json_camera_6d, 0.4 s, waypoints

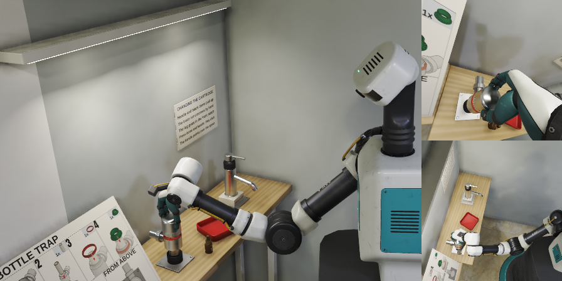R -123 247 1516, 7 93 37, -55 -27 79, 52, tips 15 13 124, 24 81 126, 6 80 125, -10 41 57, -21 40 52. Base. Camera 1743, -7 -92 -38
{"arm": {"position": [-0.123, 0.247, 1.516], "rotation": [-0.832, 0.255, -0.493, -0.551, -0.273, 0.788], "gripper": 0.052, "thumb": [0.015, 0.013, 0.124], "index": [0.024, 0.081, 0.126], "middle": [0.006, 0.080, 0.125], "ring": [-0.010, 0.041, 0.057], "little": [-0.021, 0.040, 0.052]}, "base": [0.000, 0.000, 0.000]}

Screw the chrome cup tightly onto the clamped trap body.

{"arm": {"position": [-0.124, 0.248, 1.516], "rotation": [-0.964, -0.038, 0.264, 0.259, -0.377, 0.889], "gripper": 0.037, "thumb": [0.016, 0.022, 0.123], "index": [0.023, 0.077, 0.125], "middle": [0.006, 0.076, 0.125], "ring": [-0.011, 0.043, 0.056], "little": [-0.022, 0.042, 0.051]}, "base": [0.000, 0.000, 0.000]}
